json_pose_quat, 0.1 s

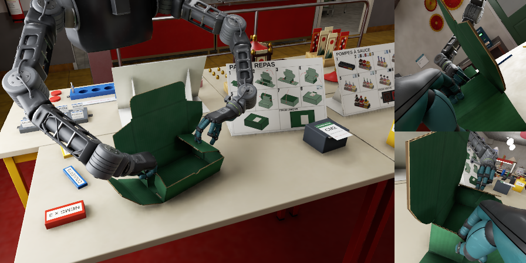R 522 -208 859, -34 17 -93, 6 98 16, 0, tips 11 44 123, 19 56 127, 4 55 126, -9 29 84. L 545 38 894, 1 -51 -86, 1 86 -51, 57, tips 15 -11 125, 23 -82 126, 6 -83 125, -10 -41 66. Base. Camera 1238 -548 1474, -67 53 -51, 63 77 -3
{"right": {"position": [0.522, -0.208, 0.859], "rotation": [0.173, -0.015, -0.981, -0.086], "gripper": 0.000, "thumb": [0.011, 0.044, 0.123], "index": [0.019, 0.056, 0.127], "middle": [0.004, 0.055, 0.126], "ring": [-0.009, 0.029, 0.084]}, "left": {"position": [0.545, 0.038, 0.894], "rotation": [0.004, 0.004, 0.965, -0.262], "gripper": 0.057, "thumb": [0.015, -0.011, 0.125], "index": [0.023, -0.082, 0.126], "middle": [0.006, -0.083, 0.125], "ring": [-0.010, -0.041, 0.066]}, "base": [0.000, 0.000, 0.000]}

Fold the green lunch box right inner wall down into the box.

{"right": {"position": [0.519, -0.209, 0.855], "rotation": [0.176, -0.015, -0.981, -0.083], "thumb": [0.011, 0.072, 0.108], "index": [0.019, 0.041, 0.121], "middle": [0.004, 0.042, 0.119], "ring": [-0.009, 0.030, 0.087]}, "left": {"position": [0.543, 0.038, 0.892], "rotation": [0.003, 0.005, 0.966, -0.260], "index": [0.023, -0.083, 0.125], "middle": [0.006, -0.084, 0.125]}}
